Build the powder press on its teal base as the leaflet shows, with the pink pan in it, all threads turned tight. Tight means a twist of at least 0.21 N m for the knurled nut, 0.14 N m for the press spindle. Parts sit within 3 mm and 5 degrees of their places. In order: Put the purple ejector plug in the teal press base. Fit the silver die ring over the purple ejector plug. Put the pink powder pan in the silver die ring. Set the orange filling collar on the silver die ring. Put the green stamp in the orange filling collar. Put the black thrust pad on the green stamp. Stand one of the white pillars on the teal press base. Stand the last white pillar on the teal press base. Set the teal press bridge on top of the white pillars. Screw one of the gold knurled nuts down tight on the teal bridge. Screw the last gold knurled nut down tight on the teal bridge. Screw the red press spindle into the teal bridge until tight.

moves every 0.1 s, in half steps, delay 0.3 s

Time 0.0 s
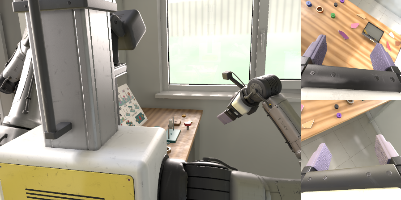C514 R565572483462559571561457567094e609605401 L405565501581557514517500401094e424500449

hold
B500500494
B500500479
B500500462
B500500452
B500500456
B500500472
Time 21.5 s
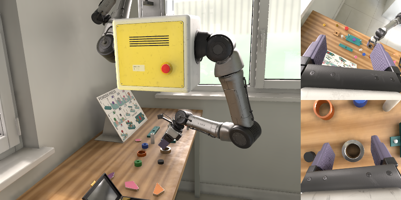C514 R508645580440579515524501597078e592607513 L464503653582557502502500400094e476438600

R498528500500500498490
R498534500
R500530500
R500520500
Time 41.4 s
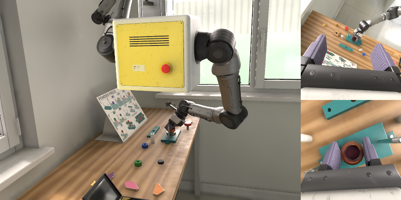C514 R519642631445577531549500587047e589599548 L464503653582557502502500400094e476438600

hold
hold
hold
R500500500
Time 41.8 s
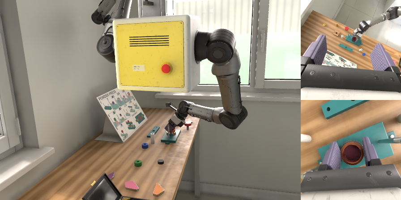C514 R519643631445577531549500587047e589599548 L464503653582557502502500400094e476438600

hold
R500496500
R500472500
R499442496500498500500
R492418484500494500500
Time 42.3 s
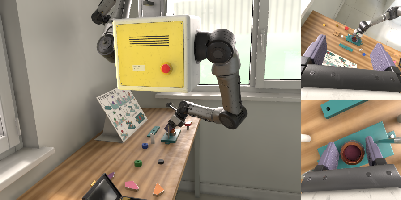C514 R519643631445578531549500587058e589599548 L464503653582557502502500400094e476438600

R483410467500490500500
R470416446500484500500
R462430427500478500500e509502490
R453448413500476500500
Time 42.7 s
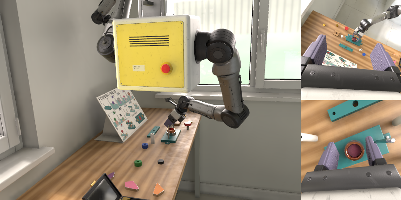C514 R519633630445578530548499588058e592597549 L464503653582557502502500400094e476438600

R448462405498476501500
R447476401498474501500
R447484401498474500500
R448492399500474500500
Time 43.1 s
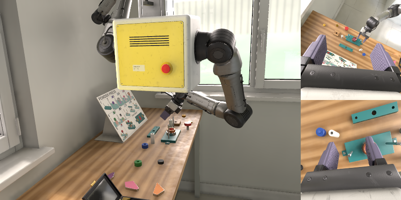C514 R512618616442578523536499593058e594597547 L464503653582557502502500400094e476438600

R446496399500476500500
R448500399500476500500
R448504399498476500500
R450510400498474500500
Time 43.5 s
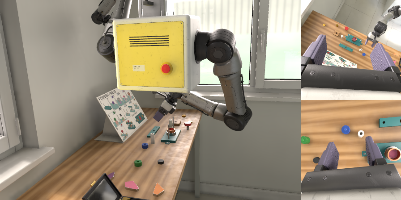C514 R501614596438578512519500598058e593600543 L464503653582557502502500400094e476438600

R449516402500474500500e470518472
R449524402500474500500
R451532404500476500500
R455544411500476500500
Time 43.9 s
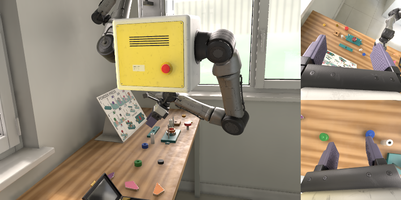C514 R490615575438578501501500600058e588603539 L464503653582557502502500400094e476438600

R460558418500476500500
R467574431498480500500
R476586447498486500500
R485580468500492500500
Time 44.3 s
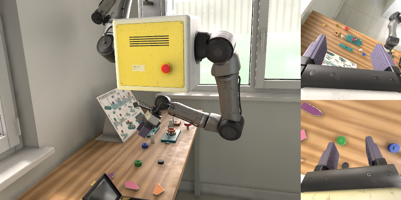C514 R480622556438578490484499599058e582606533 L464503653582557502502500400094e476438600

R493564486
R499538498
hold
hold
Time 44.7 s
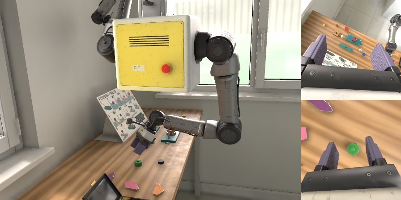C514 R474638544440578483473500596058e579608528 L464503653582557502502500400094e476438600

hold
R500514500500500500491
R500528500500500500490
R500532500
